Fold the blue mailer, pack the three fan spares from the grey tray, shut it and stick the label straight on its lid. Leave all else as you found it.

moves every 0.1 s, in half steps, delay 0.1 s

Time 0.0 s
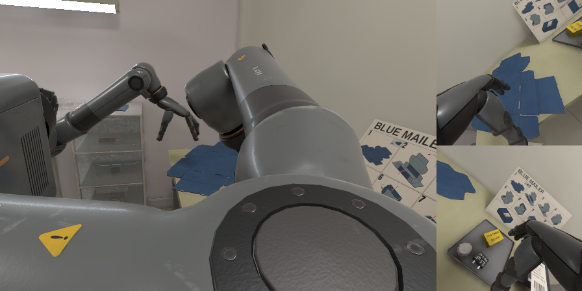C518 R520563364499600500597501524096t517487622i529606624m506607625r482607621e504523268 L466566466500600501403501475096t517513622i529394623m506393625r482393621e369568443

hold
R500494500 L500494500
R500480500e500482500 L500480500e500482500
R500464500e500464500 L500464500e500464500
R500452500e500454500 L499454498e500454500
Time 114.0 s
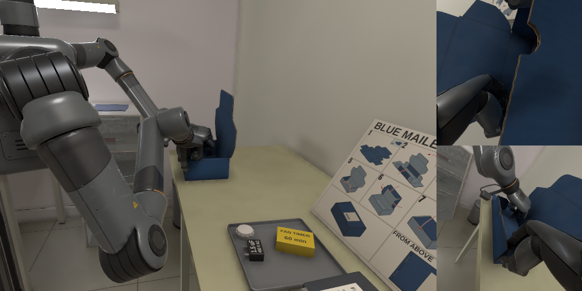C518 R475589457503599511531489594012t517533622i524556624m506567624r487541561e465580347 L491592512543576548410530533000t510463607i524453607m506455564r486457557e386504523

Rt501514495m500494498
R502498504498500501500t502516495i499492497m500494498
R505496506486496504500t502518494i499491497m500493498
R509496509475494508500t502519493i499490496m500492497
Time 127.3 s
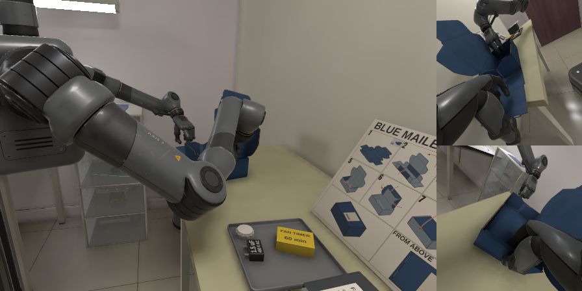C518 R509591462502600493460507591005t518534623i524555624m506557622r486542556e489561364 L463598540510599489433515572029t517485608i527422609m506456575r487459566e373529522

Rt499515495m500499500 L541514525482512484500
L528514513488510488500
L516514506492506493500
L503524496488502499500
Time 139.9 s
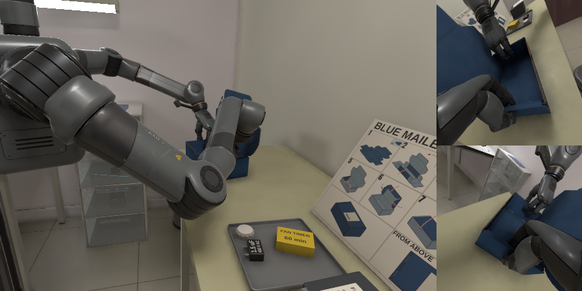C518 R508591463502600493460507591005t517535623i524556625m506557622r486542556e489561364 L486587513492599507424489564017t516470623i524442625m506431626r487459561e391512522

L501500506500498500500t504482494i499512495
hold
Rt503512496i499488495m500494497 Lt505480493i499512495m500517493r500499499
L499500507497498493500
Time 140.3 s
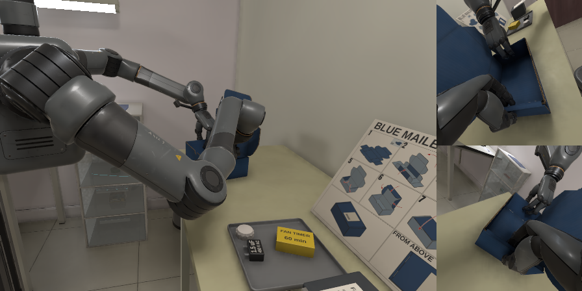C518 R508591463502600493460507591005t517535623i524556625m506557622r486542556e489561364 L486587513492599507424490564017t516470622i524443624m506432626r487459560e391513522

L496500511488500484500t505478492i499513495m500518492
L495500513483500477500
L495502513479500475500t505477491i499514494m500518492r500500499
L495500513480496476500i499516493
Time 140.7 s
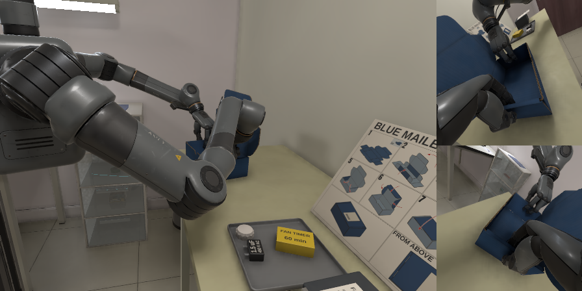C518 R508591463502600493460507591005t517535623i524556625m506557622r486542556e489561364 L485587514505600496425506566014t516468622i524442625m506433625r487458559e386517523

L494502512483494477500
L496502511488494484500t505479492i498519492m500519491r500500499
L500500509496496491500
Lt506478492i498520491m500521491
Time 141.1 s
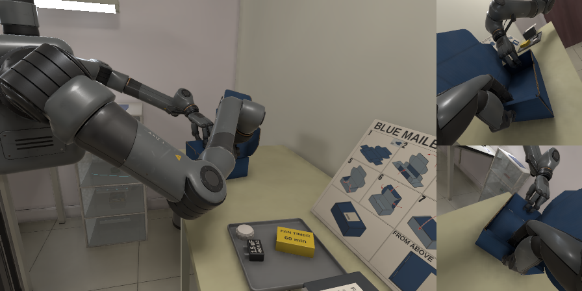C518 R508591463502600493460507591005t517535623i524556625m506557622r486542556e489561364 L485587514517597485425523563013t516466621i525441625m506433625r487458558e379523523

hold
Lt506477491i498521491m500521490r500499499
hold
hold
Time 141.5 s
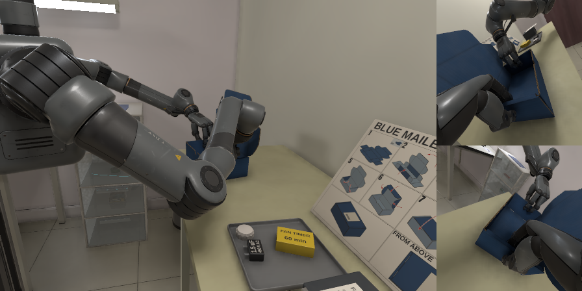C518 R508591463502600493460507591005t517535623i524556625m506557622r486542556e489561364 L485587514518597486426523563010t517466621i524443624m506435625r486457557e379523523

hold
L500500504t505475490i498519492m500520491
hold
L497500504504498489500
L496500502509498478500
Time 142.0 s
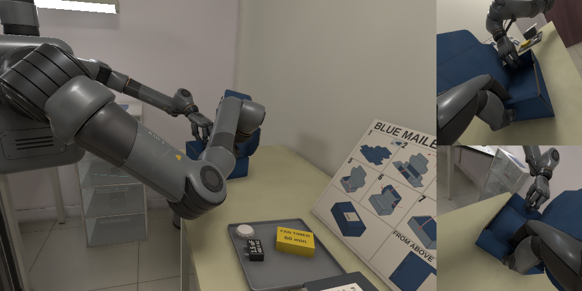C518 R508591463502600493460507591005t517535623i524556625m506557622r486542556e489561364 L485587515518597486426523563006t518464621i524446624m506437625r486457557e379523523

L494498501514498469500
L494498501516498464500
L496498502513498472500
L500498504507498486500t504475489i498520490m500520488
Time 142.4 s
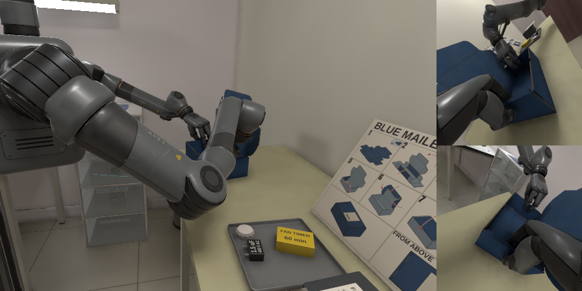C518 R508591463502600493460507591005t517535623i524556625m506557622r486542556e489561364 L485587514536593495431531565006t518464621i524446625m506437626r486457557e370526523

L503496505
hold
hold
L503498505499496507500
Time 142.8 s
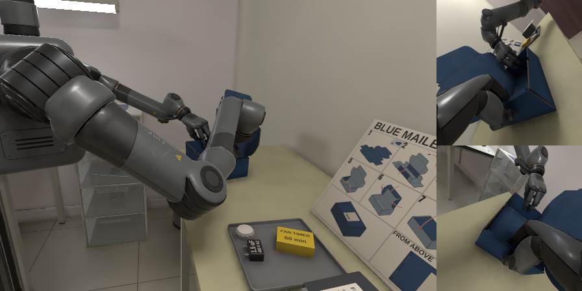C518 R508591463502600493460507591005t517535623i524556625m506557622r486542556e489561364 L485587514541591497432532566005t517464621i524446624m506437626r486457557e368527522

L504498505499494521500
L507498506499494529500
L508500507498492534500
L506502508498490534500
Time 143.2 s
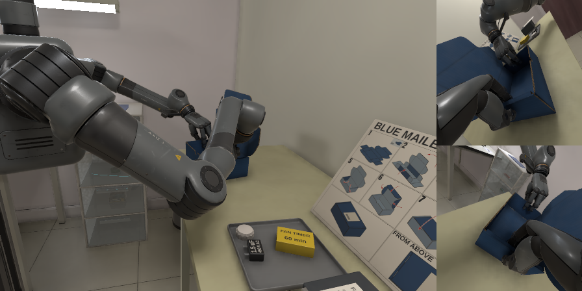C518 R508591463502600493460507591005t517535623i524556625m506557622r486542556e489561364 L485587514525597497426521564006t516464621i524447624m506438624r486457557e374522523

L506504508500490533500
L504508509505488529500
L504512509509486524500t507473488i499517491m500518492
L502518508512486521500
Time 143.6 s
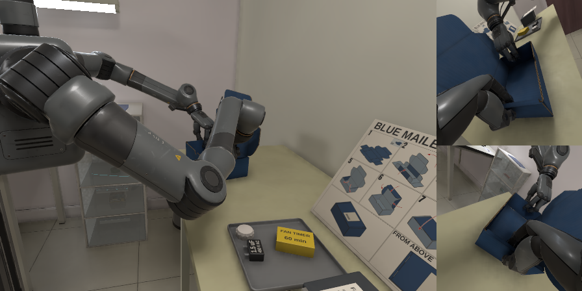C518 R508591463502600493460507591005t517535623i524556625m506557622r486542556e489561364 L486587514503600499419503559006t515466622i524448624m506438623r486457557e383516523

L501524511510488517500
L501530511509490514500
L499536512508490512500t506470486i499514493m500518493
L497540512506492513500
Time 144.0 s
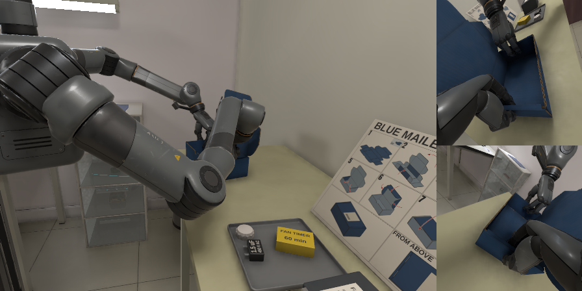C518 R508591462502600494460507591005t517535623i524556625m506557622r486542556e489561365 L486588513494600506416492554007t515468622i524450623m506438623r486457557e388512523

L498542514507494514500
L498540514506496513500
hold
hold
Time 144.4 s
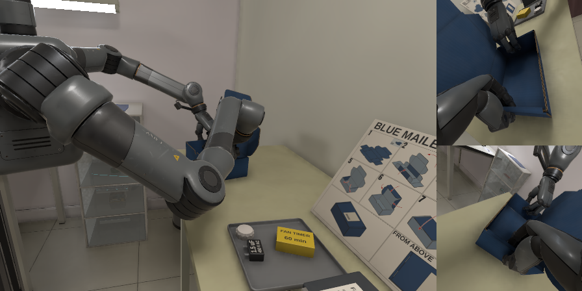C518 R508591462502600494460507591005t517536623i524557625m506557622r486542556e489561365 L486588513489599509416486552007t513468622i524451622m506438624r486457556e392510522

L494540516497498504500t505478492i499508496m500513495
L493542517496496500500t502493498i500502499m500504499
L493544517496496500500t500501500i500499500m500499500
L493546517496498502500t501501500i500498500m500498500
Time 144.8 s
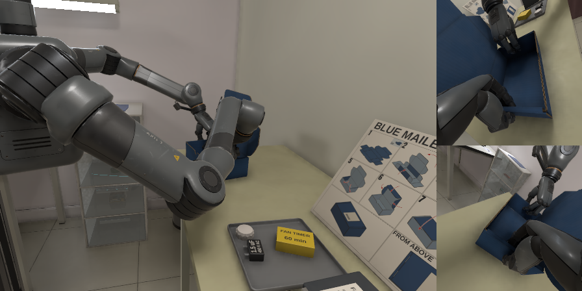C518 R508591462502600494460506591005t517536623i524557625m506557622r486542556e489561365 L486589513493599508415489552008t512469622i524452622m506439623r486457556e391511522

L493546517495498504500t501501500i500497500m500496500
Rt504510496i499486494m500492496 L493544517494496505500t501501500i500497501m500496501
L492544515t501501500i500497501
L490544516m500501500r500500501
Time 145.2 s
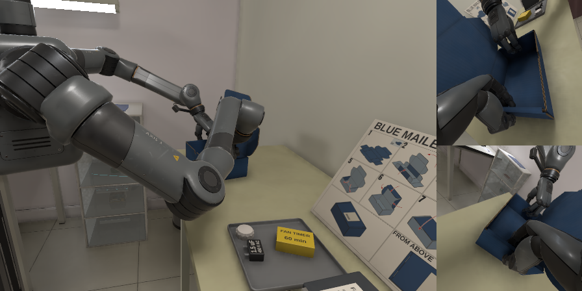C518 R508591462502600494460506591005t517536622i524557625m506558622r486542556e489561365 L487589513497600509415493553014t512473622i524448622m506435624r486457555e389512523

L490544516i500499500
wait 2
L491542518492498511500t503505500i501489501m500495500r500500504
L493542517491500509500t505509501i502482502m500491501r500501506
L493540517490502507500t505509501i502483502r500502511
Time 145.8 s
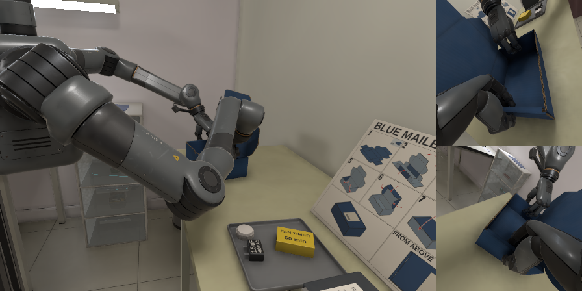C518 R508591462502600494460506591005t517536622i524557625m506557622r486542556e489561365 L487590513497600509416493553017t513474622i524445623m506436624r486457555e389512523

L494536516t502503501
L496526515491502509500i500496500m500498500r500500510
L497514512494502510500t500498500i500498500r500497512
L496502506494502510500r500497511
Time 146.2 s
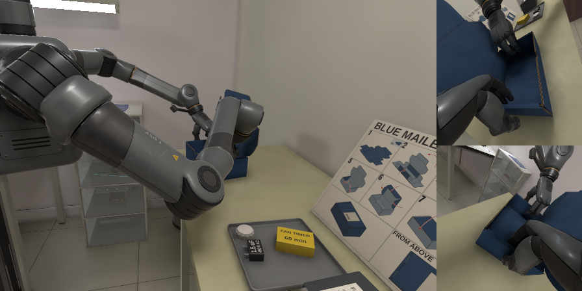C518 R507591462502600493459507591005t518535622i524556624m506557622r486542556e489561365 L486589514500600507417496556037t517481623i526428625m506428624r487461563e387513523

R507508497 L488490497495504509500t500499500
Rt503513497i499489496m500495498 L475484490496504506500r500498505
L467484487497504504500r500500498
L477492489r500501495
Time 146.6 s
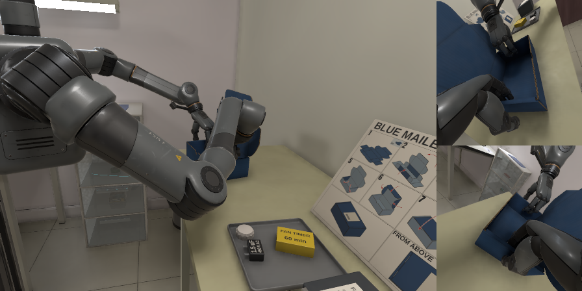C518 R509591462502600493460507591005t518534623i524554624m506555621r486542556e489561364 L483587514496600506419494558037t517480623i526427625m506425625r487458574e385511523

R502508499 L492498497m500503500r500501494
Lr500501495
R502508499 L501500502m500504499r500501497
Rt502511497i499493497m500496498 L500500500t500503500i500496500m500501499
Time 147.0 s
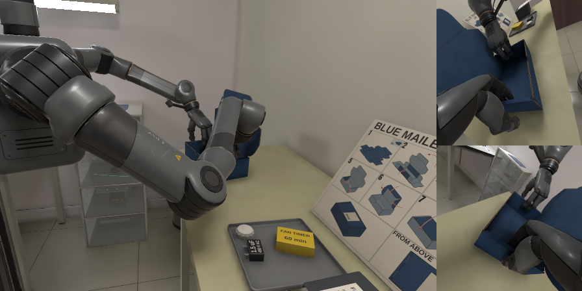C518 R509591462502600493460507591005t517534623i524554624m506555621r486542556e489561364 L480586513496600505420494559037t517480623i526427625m506425625r487459568e382510524

R502506499t501504499i500497499m500499499 L499496494501504502500t500504500m500500499
R502502499t500499500i500501500m500501500 L498488487499510503500m500499499
R502500499t500499500i500501500m500501500 L501474488498518501500
R502498499t500498500i500502500m500502500 L500464496497524499500m500498500
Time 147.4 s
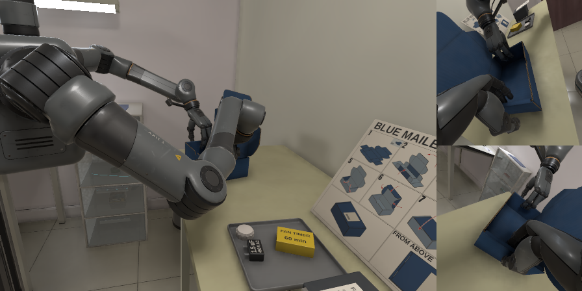C518 R508591462502600493460508591007t517533623i524555624m506556621r486542556e489561364 L479585512495600505422493562042t517483623i526424625m506425624r487460567e383510524

Rt500498500i500502500m500502500 L493468508493524494500
R500496500t501494500i501508500m500507501r500499502 L485478520489524490500
R498492501t500489500i501515500m500513502r500499505 L483492526488520488500
R498488501t500489500i502516500m500515502r500499505 L486504522489514490500
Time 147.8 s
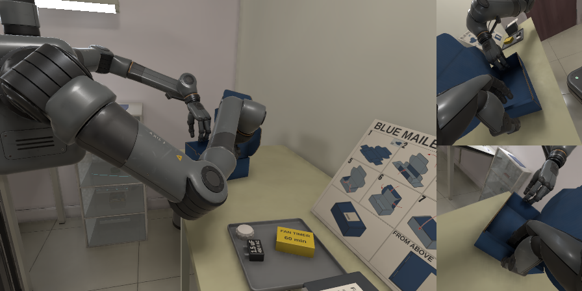C518 R509591462502600492460508591013t517530623i525558624m506560622r487542557e489561364 L478578513499600501434499575044t517483623i526423625m506423624r487460567e382510524

R500490500m500510502r500499506 L493514512493508494500
R502492499m500505501r500499505 L497520504
R500494500r500499504 L499522498
Rm500501500r500500503 L498526501
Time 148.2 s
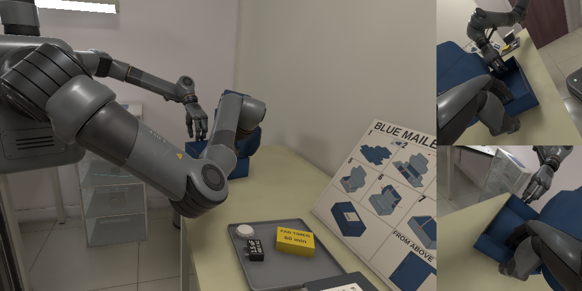C518 R509589462502600492460508591038t517519623i526574624m506574624r487540564e490560364 L476580516504600495440507579043t517483623i526423625m506424624r487460567e380514524

L498532501m500498502
L497538504
Lm500496504
R504504503 Lm500495505
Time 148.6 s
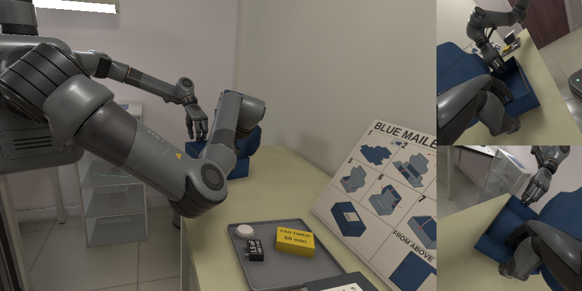C518 R508588462502600493460507591040t517518623i526574624m506575624r487540567e490560364 L477581515507600494440509579042t517483623i526423625m506426621r487460567e381515524

Lm500494506
L496536506502500508500
Lm500492507
L495536504
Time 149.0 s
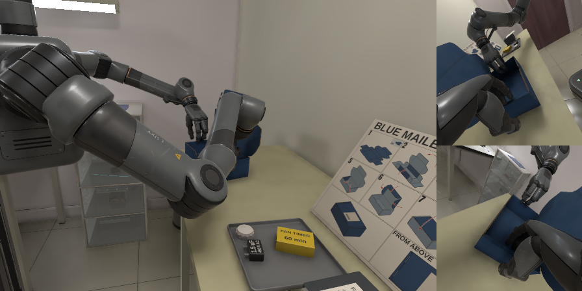C518 R508588462502600493460507591040t517518623i526574624m506575624r487540567e490560364 L477581515507600494440509580042t517483623i526423625m506426621r487460567e381515524

Lm500491507
Lm500490507
hold
R505504506 Lm500489506
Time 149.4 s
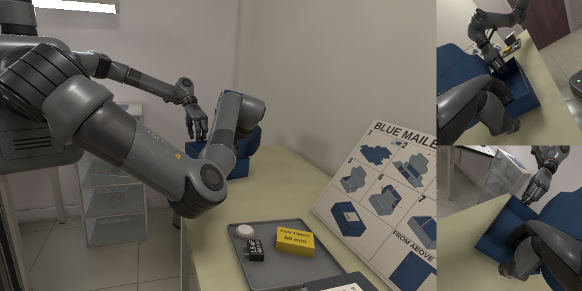C518 R508588462502600493460507591040t517518623i526574624m506575624r487540567e490560364 L477580515508599493440510579042t517483623i526423625m506426623r487460567e380515524

R508506507 Lm500488506
R506506508
R505504506 Lm500487505
hold
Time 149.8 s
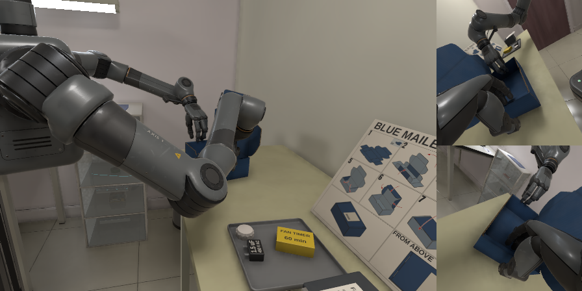C518 R508588462502600493460507591040t517518623i526574624m506575624r487540567e490560365 L477580515508599493440510579043t517483623i526423625m506425624r487460567e380515524

L497542504m500486505
R506496504t500497500i500504500m500504500 L497534504t500497500i500503500m500498503
R506464504500502500500t500491500i501510500m500509500 L497502504503498507500t500496500i500502500m500501501
R506436499500506500500t500486500i501514500m500514500 L495472504501492506500t501484498i499508499m500509498r500500498
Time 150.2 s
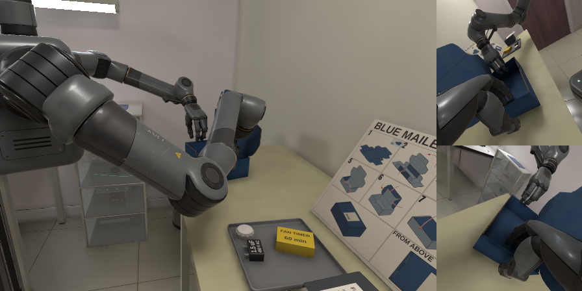C518 R509586462502600493460507591043t517517623i526576624m506577624r487540567e490559365 L477580515507600493440510579041t517482623i526425625m506424625r487460567e380515524

R507442488501516502500t500483500i502517500m500517500 L494460505496482497500t502472493i499514497m500516494r500500497
R509460473503528501500t500483500i501515500m500517500 L490462507493474490500t503471491i499516496m500517494r500500497
R512478465504534500500m500511500 L486476507491468486500t499510502i500496501m500495502r500500502
R515486466504536500500i500505500 L488482508490466485500
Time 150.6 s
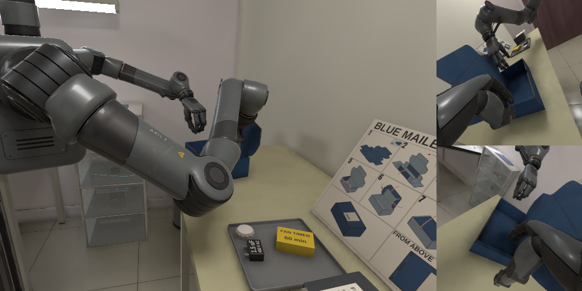C518 R511575459501600494475506597083t517497624i528596625m506597625r487540567e492558362 L475573517512599491429515569000t519455617i525439622m506440620r487460564e373512524

R518492467503538501500 L489488510488466484500
R518492467504538500500 L490488511488468484500
R518492463504536498500 L487486510490468483500m500499500
R518492458502532499500 L488484508490468485500
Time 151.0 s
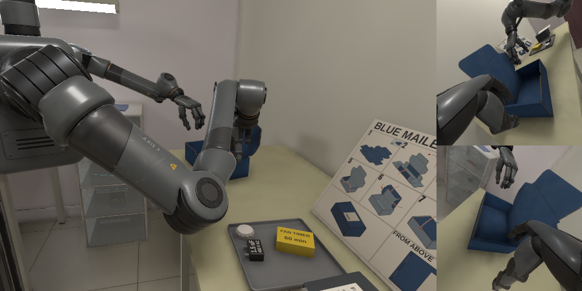C518 R515573452499600497503503600089t517494623i528599625m506599625r487540567e489561354 L473570519527596488417529548034t517478623i526428625m506428625r487460567e361510522

R522498448503528501500e480516463 L492484511488468488500
R526504439503522501500 L498486514484468490500
R530510428500516500500 L503486516481472493500
R535512419500510500500 L508486516478474500500
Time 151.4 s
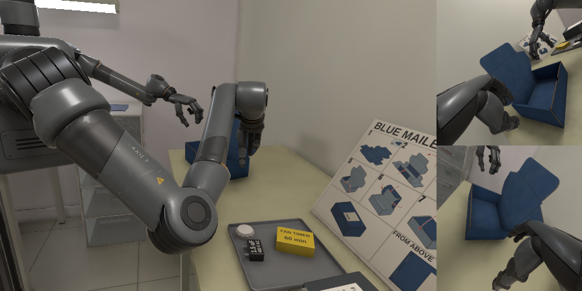C518 R520573440499600500522501597089t517494623i528599625m506599625r487540567e485564345 L472566521538591486412541523035t517479623i526428625m506428625r487460567e352508520

R537518409 L512484521475474503500
R538520402 L517484523474476506500
R540520401 L519484526470478507500
R540520401 L519484526470478507500
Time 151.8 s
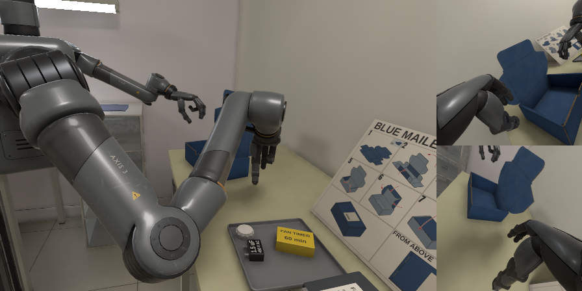C518 R528576420499600500525500597089t517494623i528599625m506599625r487540567e479564330 L475562526539589476408540499035t517479623i526428625m506428625r487460567e352507520

R539520404 L519484526471478509500
R539520404 L519484526471478509500
R539520404 L521484525470478507500
R539520404e475496470 L519484526469478508500
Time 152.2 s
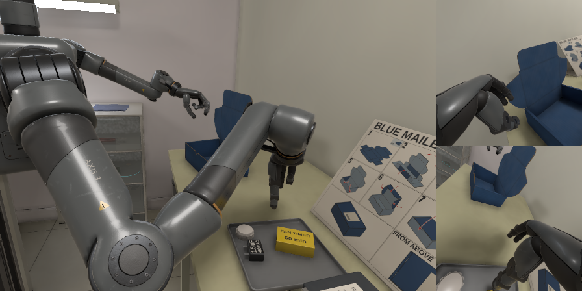C518 R536581398499600500525500597089t517494623i528599625m506599625r487540567e473563319 L480558531539584462408531475035t517479623i526428625m506428625r487460567e356506521

R536520408 L518484525469478510500
R534518417 L518484525471478509500
R521510450 L519484526470478507500
L519484526470478507500
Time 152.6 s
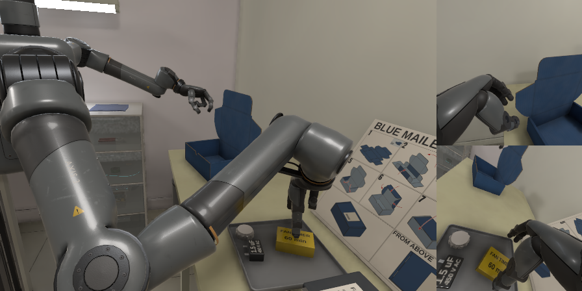C518 R544585379498600500525500597089t517494623i528599625m506599625r487540567e468562313 L484555536541576450413517454035t517479623i526428625m506428625r487460567e361505522

R500500500 L519486526469478510500
L516486524473480508500
L509492514485488505500
hold
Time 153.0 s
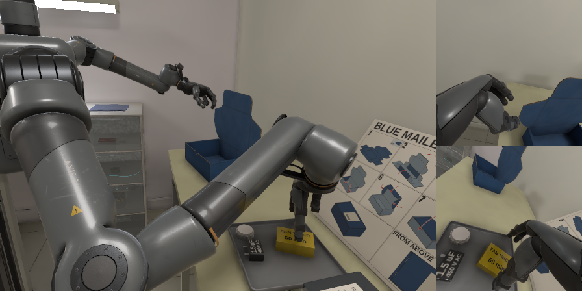C518 R544585379498600500525501597089t517494623i528599625m506599625r487540567e468561312 L488551541545567441420501440035t517479623i526428625m506428625r487460567e366503523

hold
L499500498
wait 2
R497498499
R496496495
